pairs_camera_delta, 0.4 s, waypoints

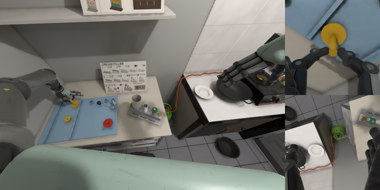R 376 -52 340, 0 60 80, -99 -8 6, 126, tips 0 -75 145, 23 74 147, 0 74 147, -23 74 147. L -627 43 831, -6 55 83, -69 58 -43, 12, tips 0 17 144, 23 -93 137, 0 -13 145, -23 -90 139. Base. Camera 1602, 0 -60 -80

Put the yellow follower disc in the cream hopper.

R: position x=+0 y=+0 z=+0 thumb thumb_x=+0 thumb_y=+0 thumb_z=+0 index index_x=+0 index_y=+0 index_z=+0 middle middle_x=+0 middle_y=+0 middle_z=+0 ring ring_x=+0 ring_y=+0 ring_z=+0 | L: position x=+7 y=-10 z=-14 rotation rx=-0.1 ry=-0.3 rz=-0.4 grip=-12 thumb thumb_x=+0 thumb_y=-9 thumb_z=-4 index index_x=+0 index_y=+8 index_z=+5 middle middle_x=+0 middle_y=+14 middle_z=-6 ring ring_x=+0 ring_y=+0 ring_z=+0 | base forward=+0 left=+0 turn_left=+0.0
